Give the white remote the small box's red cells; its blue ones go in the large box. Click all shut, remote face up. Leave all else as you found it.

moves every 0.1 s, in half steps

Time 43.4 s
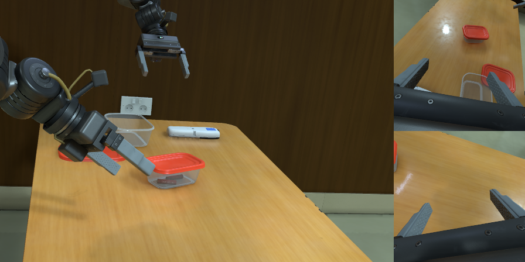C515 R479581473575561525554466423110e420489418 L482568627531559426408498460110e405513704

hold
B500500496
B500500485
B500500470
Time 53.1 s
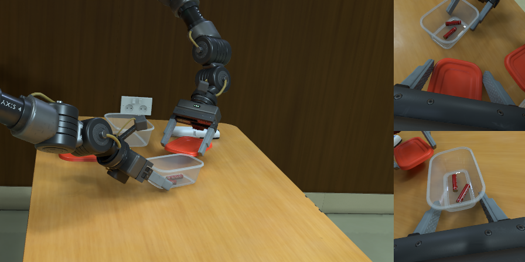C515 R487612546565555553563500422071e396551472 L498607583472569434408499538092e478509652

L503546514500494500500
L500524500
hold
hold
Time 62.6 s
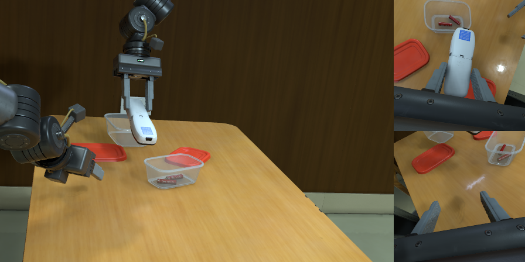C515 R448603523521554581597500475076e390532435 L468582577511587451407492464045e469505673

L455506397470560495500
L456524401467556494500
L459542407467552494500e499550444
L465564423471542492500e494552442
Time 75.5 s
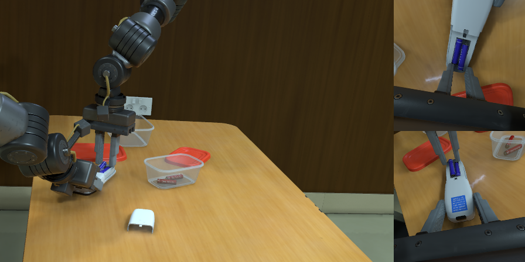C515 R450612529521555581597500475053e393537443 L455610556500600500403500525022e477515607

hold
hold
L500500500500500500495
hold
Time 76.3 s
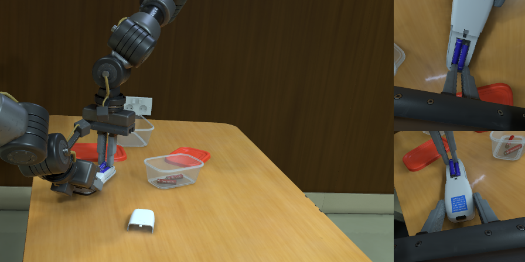C515 R450612529521555581597500475053e393537443 L455610556500600501403500525009e477515607

hold
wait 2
L501486504
L504472509
L504462526496500501500
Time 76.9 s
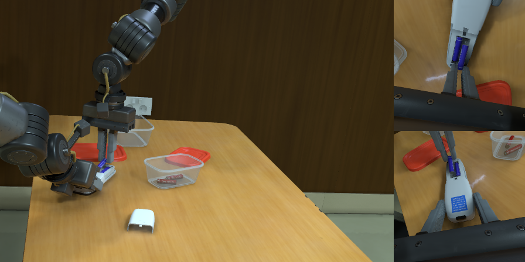C515 R450612529521554581597500475053e393537443 L455608556500600500403500525009e478514608

L503462551494500502500
L502470577491500504500
L504478591488500503500
L502482598488500503500
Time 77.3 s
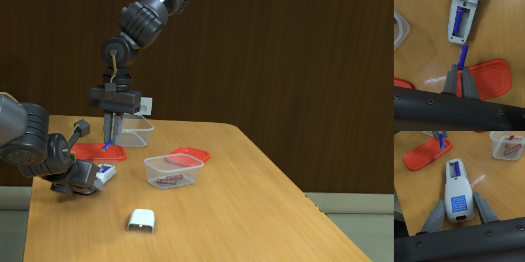C515 R450612529521555581597500475053e393537443 L456601571499600494403500525009e482510626

L502482598489500504500
L502482598487500505500
L502482598486500503500
L503482600486500503500
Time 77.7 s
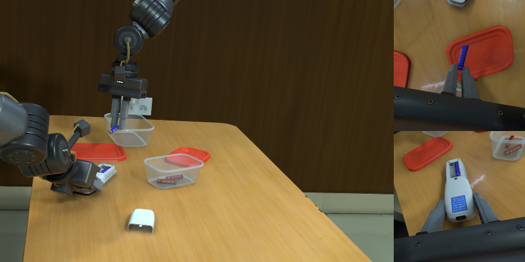C515 R450612529521554581597500475053e393537443 L457597591496599485403500525009e478506656

L503482600487500505500
L502482598489500504500
L504482595488498503500
L503482589488498503500e433448602
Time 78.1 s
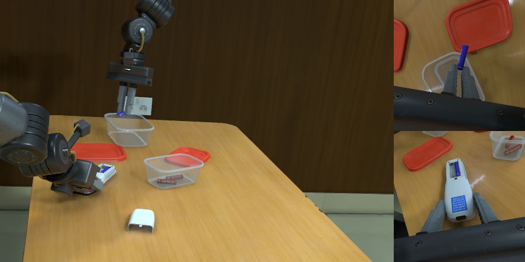C515 R450612529521555581597500475053e393537443 L458593611494597477403500525009e465497683

L503484583488500503500
L504488563490500502500
L500494543494500502500
L500496522
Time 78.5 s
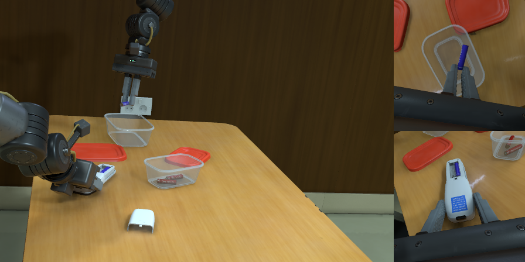C515 R450612529521555581597500475053e393537443 L458591624493595471403500525009e455489696

hold
L502500499
hold
hold
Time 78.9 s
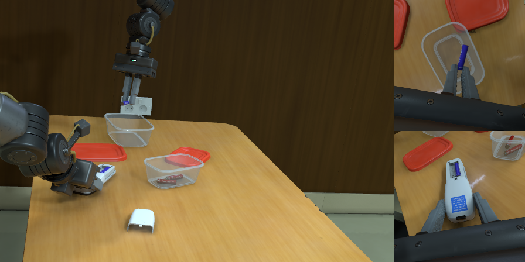C515 R450612529521555581597500475053e393537443 L458591626492595470403500525009e454489697

hold
L507514495
L513532490
L516556487
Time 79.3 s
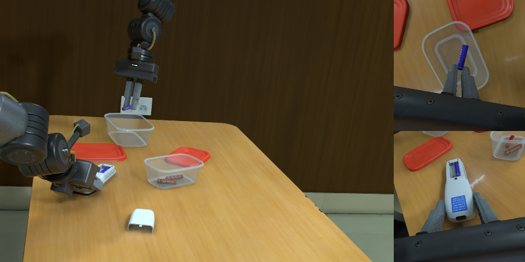C515 R450612529521555581597500475053e393537443 L460595625492595470403500525009e455491695

L516574487
L510578492
L503570497
L500548500
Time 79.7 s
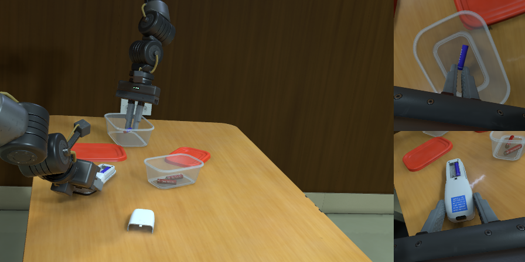C515 R450612529521555581597500475053e393537443 L462609623492595470403500525009e458500689

L498532501
L500516500
hold
hold
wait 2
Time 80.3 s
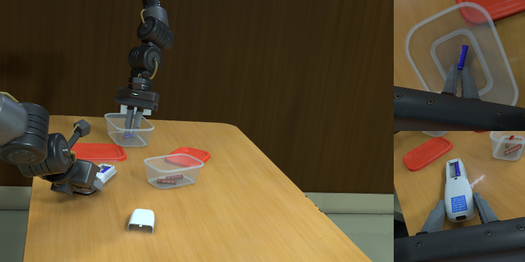C515 R450612529521555581597500475053e393537443 L462613623492595470403500525009e458503687

hold
L500498500
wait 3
L500500500500500500510
hold
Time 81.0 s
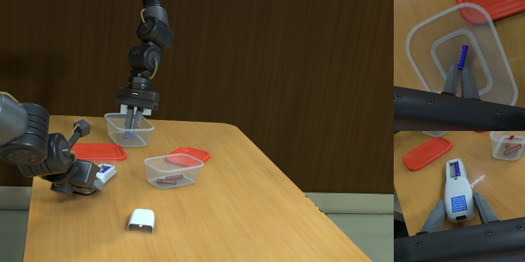C515 R450612529521555581597500475053e393537443 L462613623492595470403500525012e458503688

hold
hold
L500490500
L500474500
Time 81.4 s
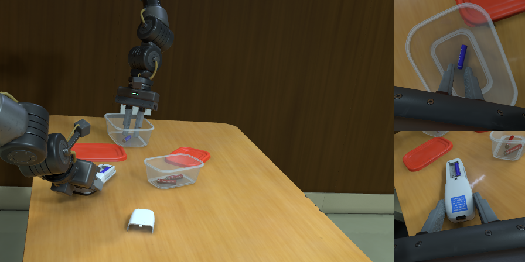C515 R450612529521555581597500475053e393537443 L462612623492595470403500525019e458502688

L502450499e504466516
L499424496e504452522
L499424475502500499494
L495452439508500499500
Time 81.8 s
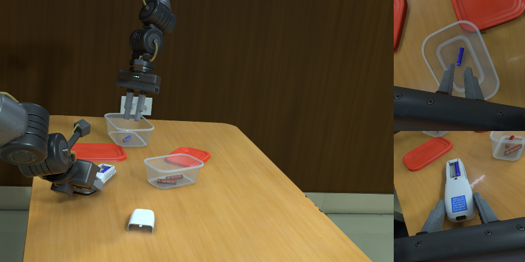C515 R450612529521555581597500475053e393537443 L461599621493595471403500525019e459495691

L494480410512500497500
L495494396514500497500
L496498394514500497496
L493500395514502499500
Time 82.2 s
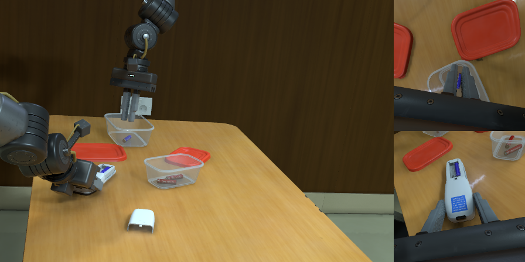C515 R450612529521555581597500475053e393537443 L460597602495598479403500524009e472501672

L492502393516502496497
L493506397516500496500e550522344
L493514397514500497497e535518346
L494522399514500497500e517522349
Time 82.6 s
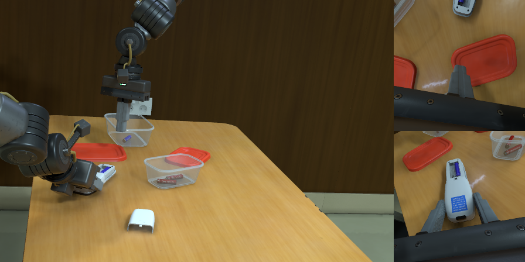C515 R450612529521555581597500475053e393537443 L459598580497599489403500525000e482507641

L492530404514500497500
L493534412514500497500
L494532425509500496500
L496524446507500497500
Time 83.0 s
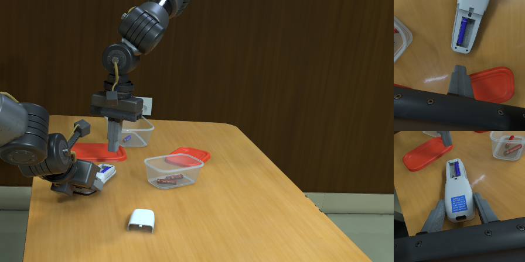C515 R450612529521554581597500475053e393537443 L458605562499600498403500525000e481512615

L499514470
L499506487
hold
hold
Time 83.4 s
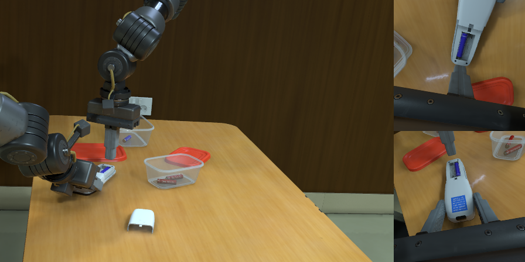C515 R450612529521555581597500475053e393537443 L457607558500600500403500525000e479513609

L501500502
L501500502
hold
L499500503
hold
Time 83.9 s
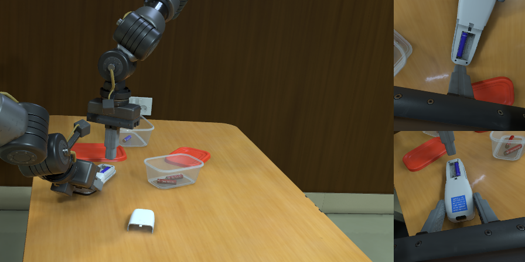C515 R450612529521554581597500475053e393537443 L458607558500600500403500525000e479513610

hold
hold
L500508500
L499516498
L499520496
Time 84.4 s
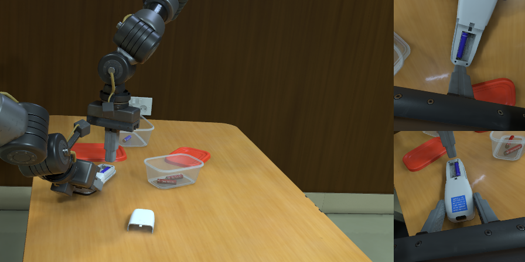C515 R450612529521554581597500475053e393537443 L457609558500600500403500525000e479514610

L498516494
L497508488
L494502481
L493500473
